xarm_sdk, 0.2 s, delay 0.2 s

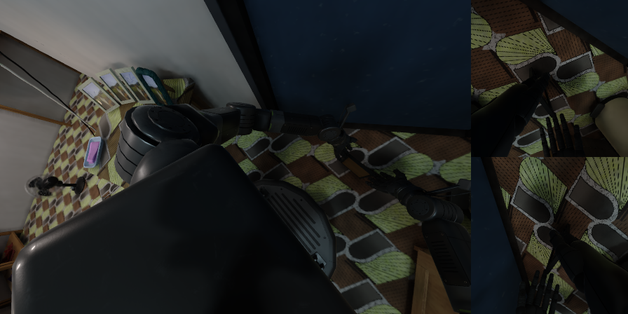R 520 -21 257, 22 93 -28, 4 -30 -95, 29, tips 55 104 74, 27 143 97, 4 153 102, -17 145 98, -40 123 85. L 520 20 257, 22 -93 -29, -4 -30 95, 29, tips 56 -104 74, 26 -144 97, 3 -152 103, -17 -142 101, -40 -123 85. Base. Head 55 60. Camera 259 55 1001, -17 41 -90, 72 -57 -40
right.set_servo_cartesian([520.4, -21.0, 257.3, -106.6, -6.1, -11.4])
right.set_gripper_position(259)
right.move_thumb(55.0, 103.7, 74.1)
right.move_index(26.9, 143.1, 96.5)
right.move_middle(4.2, 152.7, 102.2)
right.move_ring(-17.2, 145.1, 97.5)
right.move_little(-39.7, 123.1, 85.2)
left.set_servo_cartesian([520.3, 20.4, 256.9, 106.7, -6.0, 11.5])
left.set_gripper_position(259)
left.move_thumb(55.8, -103.9, 74.3)
left.move_index(26.4, -143.8, 96.6)
left.move_middle(3.2, -152.5, 103.1)
left.move_ring(-17.1, -141.8, 101.5)
left.move_little(-40.0, -122.7, 85.1)
base.move(0.0, 0.0, 0.0)
head.move(55.1, 60.0)

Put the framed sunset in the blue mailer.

right.set_servo_cartesian([519.2, -16.4, 258.9, -105.2, -5.8, -11.6])
right.set_gripper_position(128)
right.move_thumb(55.7, 103.6, 74.2)
right.move_index(26.6, 142.9, 96.8)
right.move_middle(2.3, 142.9, 111.0)
right.move_ring(-17.3, 145.0, 97.5)
right.move_little(-39.7, 122.8, 84.6)
left.set_servo_cartesian([519.5, 15.4, 258.6, 105.3, -5.7, 11.8])
left.set_gripper_position(126)
left.move_thumb(55.9, -103.9, 74.3)
left.move_index(26.5, -143.2, 97.1)
left.move_middle(2.3, -144.4, 111.1)
left.move_ring(-17.4, -144.8, 97.7)
left.move_little(-40.0, -122.5, 85.5)
base.move(0.1, 0.2, 0.0)
